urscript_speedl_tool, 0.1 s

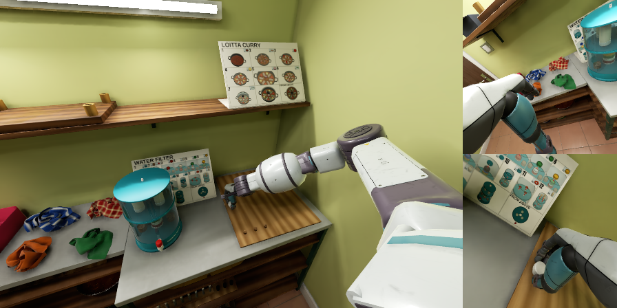R 0 723 665, 0 100 0, -32 0 95, 29, tips 21 33 153, 34 82 155, 9 84 154. L -588 475 132, 0 100 0, 55 0 -84, 119, tips 21 13 152, 30 -130 154, 6 -130 154. Base. Head -33 31. Camera 761, 0 52 86, 100 0 0

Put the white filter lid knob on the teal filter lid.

speedl(in_tool([0.001, -0.001, -0.011, 0.00, 0.00, 0.00]), a=5) # right
rq_move(230) # right
set_thumb([0.011, 0.045, -0.006]) # right
set_index([-0.002, -0.025, -0.002]) # right
set_middle([0.000, -0.025, -0.003]) # right
speedl(in_tool([0.000, 0.000, 0.000, 0.00, 0.00, 0.00]), a=5) # left
rq_move(0) # left
set_thumb([0.000, 0.000, 0.000]) # left
set_index([0.000, 0.000, 0.000]) # left
set_middle([0.000, 0.000, 0.000]) # left
set_base([0.000, 0.000, 0.00])
set_head([0.00, 0.00])
